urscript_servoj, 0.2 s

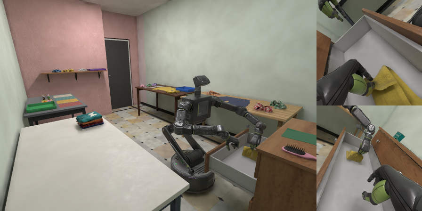R joints 70 51 -74 97 101 -51 -29, 500 -130 709, 1 17 -99, 41 90 16, 18, tips 15 24 125, 15 70 125, 7 43 74, -10 40 66, -21 39 59. L joints 67 40 -78 73 99 -66 -63, 522 199 593, 0 15 -99, -5 99 15, 0, tips 16 -35 125, 17 -52 126, 6 -45 63, -10 -43 56, -22 -42 51. Torso joints 192. Base. Camera 1049 -1215 1370, -79 55 -27, 58 81 -2
servoj([1.2179, 0.8843, -1.2905, 1.6871, 1.7655, -0.8867, -0.5045]) # right
rq_move(207) # right
set_thumb([0.015, 0.024, 0.125]) # right
set_index([0.015, 0.070, 0.125]) # right
set_middle([0.007, 0.043, 0.074]) # right
set_ring([-0.010, 0.040, 0.066]) # right
set_little([-0.021, 0.039, 0.059]) # right
servoj([1.1621, 0.7056, -1.3680, 1.2727, 1.7307, -1.1468, -1.0922]) # left
rq_move(255) # left
set_thumb([0.016, -0.035, 0.125]) # left
set_index([0.017, -0.052, 0.126]) # left
set_middle([0.006, -0.045, 0.063]) # left
set_ring([-0.010, -0.043, 0.056]) # left
set_little([-0.022, -0.042, 0.051]) # left
set_torso([0.192])
set_base([0.000, 0.000, 0.0000])

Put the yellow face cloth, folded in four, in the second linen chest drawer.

servoj([1.2119, 0.8223, -1.2976, 1.6676, 1.7399, -0.8780, -0.5020]) # right
set_thumb([0.015, 0.023, 0.124]) # right
set_little([-0.022, 0.040, 0.059]) # right
servoj([1.1331, 0.7455, -1.3349, 1.2576, 1.7753, -1.1518, -1.1676]) # left
set_thumb([0.021, -0.074, 0.104]) # left
set_index([0.025, -0.013, 0.101]) # left
set_little([-0.021, -0.041, 0.051]) # left
set_base([0.000, 0.000, 0.0001])
